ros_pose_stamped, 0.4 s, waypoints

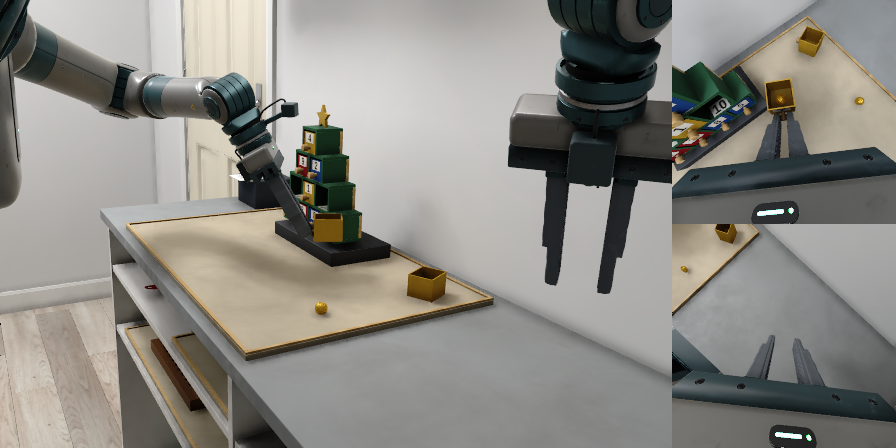R 562 -439 207, 31 22 -93, 58 -82 0, 34. L 584 152 92, 44 -25 -86, -49 -87 0, 11. Base. Camera 86 -796 395, 49 83 -26, 86 -50 3
right_pose: {position: {x: 0.5623, y: -0.4388, z: 0.2067}, orientation: {x: -0.936, y: -0.296, z: -0.182, w: 0.058}}
right_gripper: {position: 0.0340}
left_pose: {position: {x: 0.5837, y: 0.1522, z: 0.0923}, orientation: {x: 0.934, y: -0.243, z: 0.253, w: 0.066}}
left_gripper: {position: 0.0115}
base: {forward: 0.0000, left: 0.0000, turn_left: 0.000}

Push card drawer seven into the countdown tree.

right_pose: {position: {x: 0.5622, y: -0.4384, z: 0.2069}, orientation: {x: -0.936, y: -0.296, z: -0.182, w: 0.058}}
left_pose: {position: {x: 0.5653, y: 0.3330, z: 0.1204}, orientation: {x: 0.966, y: -0.008, z: 0.257, w: 0.000}}
left_gripper: {position: 0.0000}
base: {forward: 0.0000, left: -0.0001, turn_left: 0.000}
